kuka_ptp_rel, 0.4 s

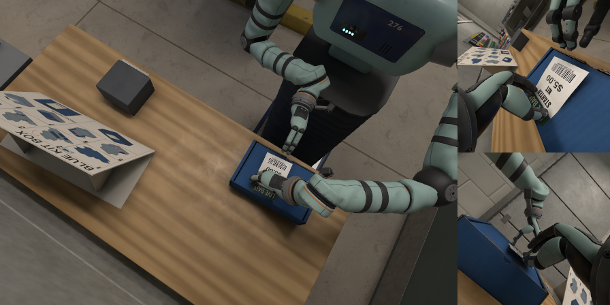R joints 11 16 -56 131 103 78 -147, 386 -18 966, 74 10 -66, 66 9 75, 16, tips 13 25 104, 17 54 105, 3 54 105. L joints 64 28 -47 84 102 -83 -10, 501 -12 943, 5 0 -100, -3 100 0, 40, tips 13 -14 105, 17 -66 105, 4 -66 105. Torso joints 271. Base. Camera 704 -40 1732, -27 -13 -95, -54 84 4

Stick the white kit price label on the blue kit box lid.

R: PTP_REL {A1 1.56, A2 18.08, A3 -5.58, A4 -0.93, A5 6.16, A6 -20.21, A7 24.04}
L: PTP_REL {A1 -0.07, A2 0.09, A3 0.07, A4 -0.01, A5 0.09, A6 0.00, A7 -0.14}
L: GRIP(41.5)
L: SET_index({index_x 0.2, index_y 0.1, index_z -1.0})
